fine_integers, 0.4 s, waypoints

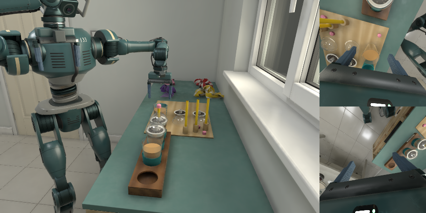R 350 -121 392, 0 0 -100, 0 100 0, 110. L 341 339 183, 0 0 -100, -74 -67 0, 92. Base. Camera 1137 -350 530, -71 61 -36, 65 76 1
34963,-12118,39181,-1,-31405,-19,11000,34122,33884,18299,28696,-12689,-22,9201,0,0,0

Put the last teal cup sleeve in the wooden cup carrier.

34960,-12126,39168,-1,-31412,-6,11000,23400,44149,12347,28686,-12683,-111,9201,-19,-5,1
